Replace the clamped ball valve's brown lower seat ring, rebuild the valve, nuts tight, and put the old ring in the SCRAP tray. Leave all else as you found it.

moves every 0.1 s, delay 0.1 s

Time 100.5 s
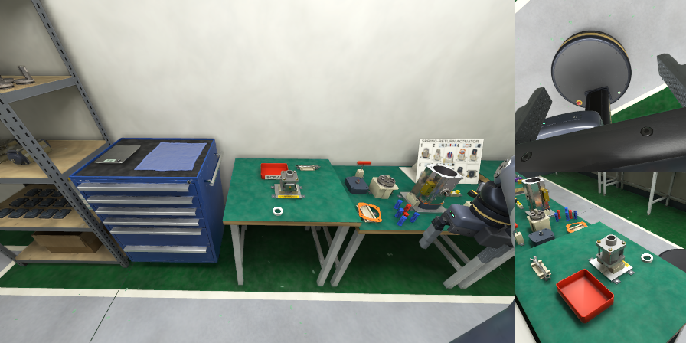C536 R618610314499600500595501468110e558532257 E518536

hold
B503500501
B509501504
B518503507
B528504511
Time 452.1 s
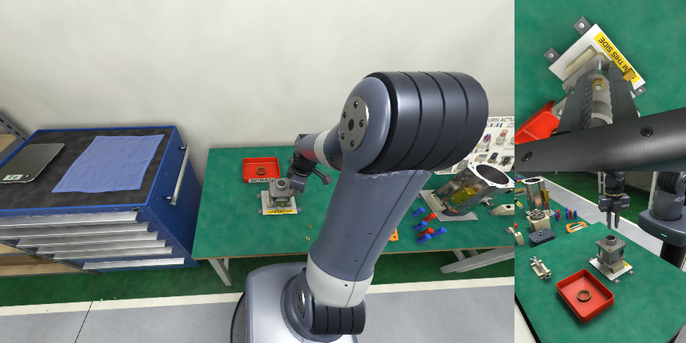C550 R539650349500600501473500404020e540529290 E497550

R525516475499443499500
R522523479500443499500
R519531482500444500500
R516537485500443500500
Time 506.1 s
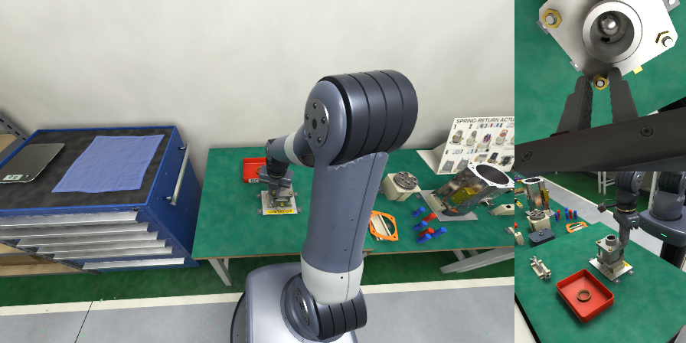C550 R517656353500600500599500485019e531533299 E497550

R500500500500445500500
R500499500500444500500
R501499499500444500500
R501500499500445500500
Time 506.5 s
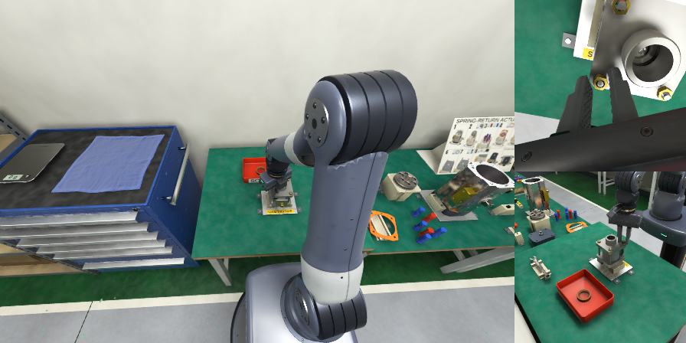C550 R517656353499600500577501564019e531533299 E497550

R501500499500445499500
R500500500501444499500
R500499500500444500500
R501499500500445500500
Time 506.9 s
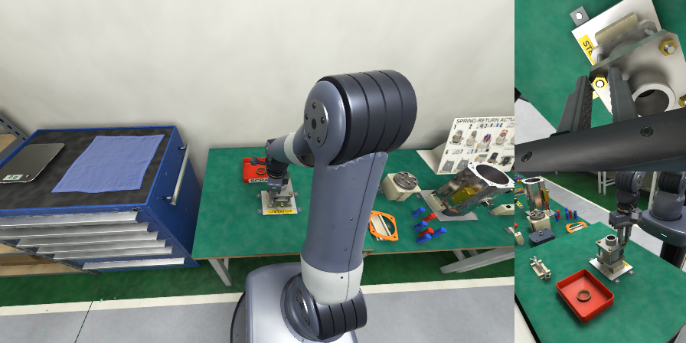C550 R517656353500600500505500600019e531533299 E497550

R501499500500445500500
R501500499500446500500
R500500499500451500500
R500500499500461500500
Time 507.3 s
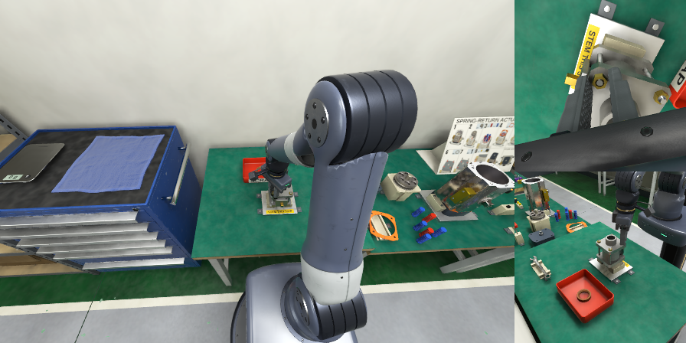C550 R517656353500600500431500572019e531533299 E497550

R501499500500477500500
R501499500
R501499499500499500500
R500500499500500500490
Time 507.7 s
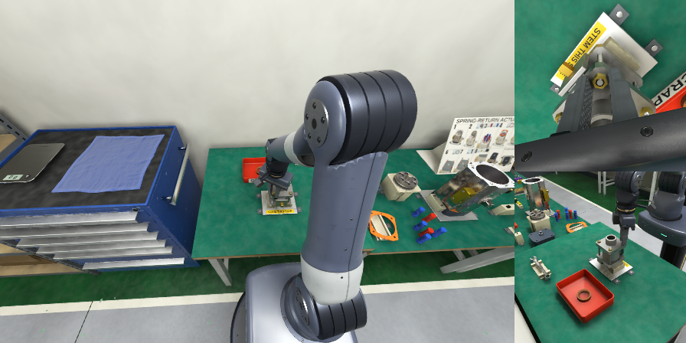C550 R517656353500600500413500550019e531533299 E497550

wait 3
R501500500500500500497
R501500500500500500497
R501500500500500500497
R501500500500500500497
R501500500500500500497
R501500500500500500497
R501500500500500500497
R501500500500500500497
R501500500500500500497
R501500500501500500497
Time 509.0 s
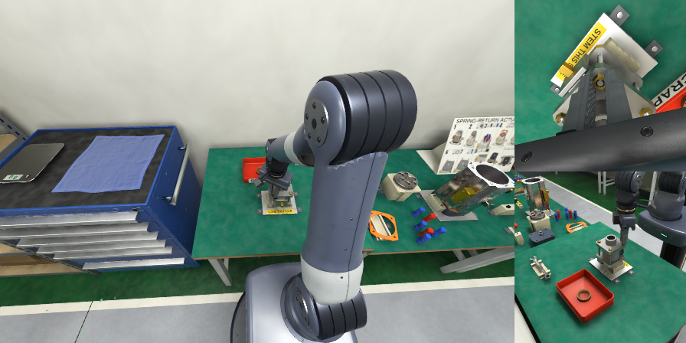C550 R514658352500600499413500550013e527535298 E497550

R501500500501500500497
R501500500500500500506
hold
hold
R501500500500523500500
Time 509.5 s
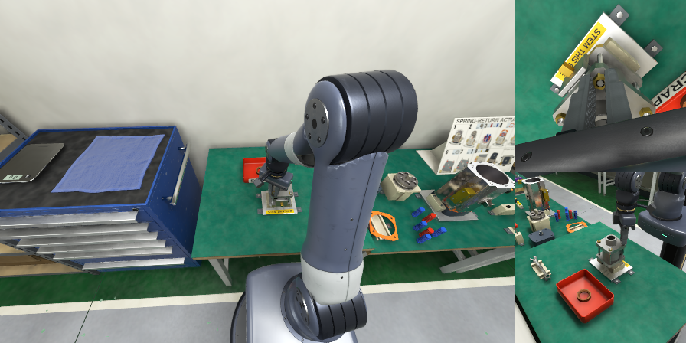C550 R514658351500600500413500550012e527535298 E497550

R501500500500547500500
R501500500500555500500
R501500500500555500500
R501500500500555500500
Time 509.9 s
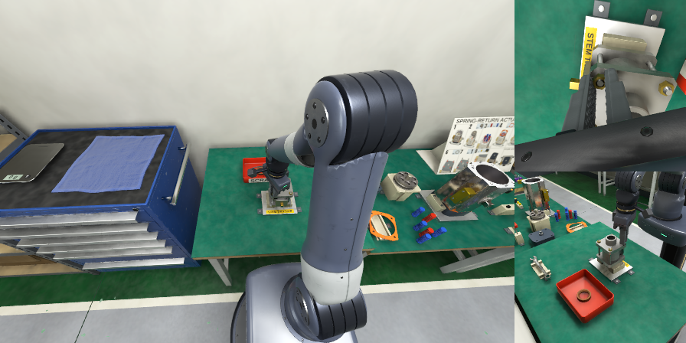C550 R514658351500600500461500592012e527535298 E497550

R501500500500556500500
R501500500500556500500
R501500500500555500500
R501500500500555500500
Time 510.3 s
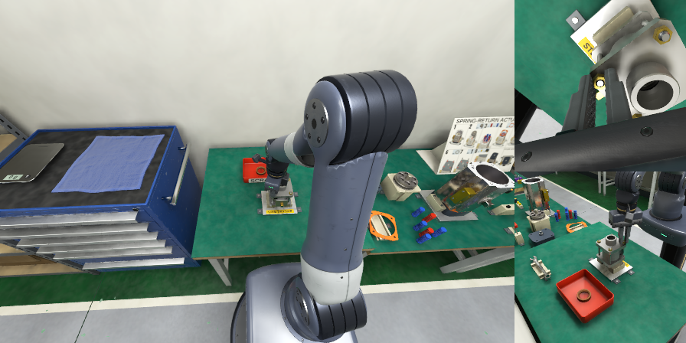C550 R514658351500600500543500590012e527535298 E497550

R501500500500555500500
R501500500500555500500
R501500500500555500500
R501500500501556500500
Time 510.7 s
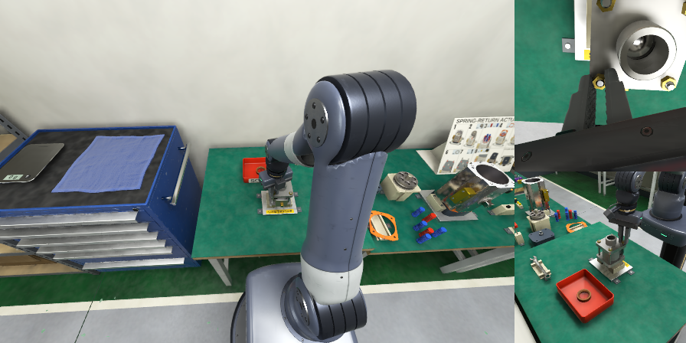C550 R514658351500600499596500529012e527535298 E497550

R501500500501555500500
R501500500500556500500
R501500500500556501500
R501500500501556501500
